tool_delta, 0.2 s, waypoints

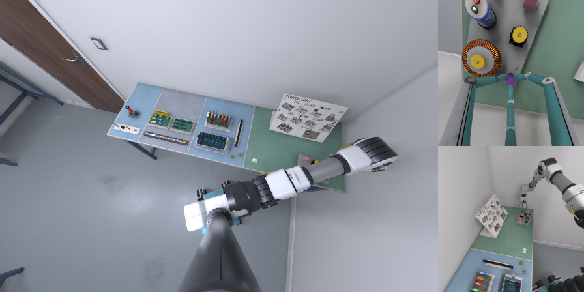R 783 1018 246, 0 100 0, 54 0 84, 17, tips 0 -16 199, 13 7 199, -12 6 200. Base. Camera 1927, -1 93 36, 100 1 0

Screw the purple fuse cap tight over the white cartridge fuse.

R501500500500500476503t500498500i502501500m499501500
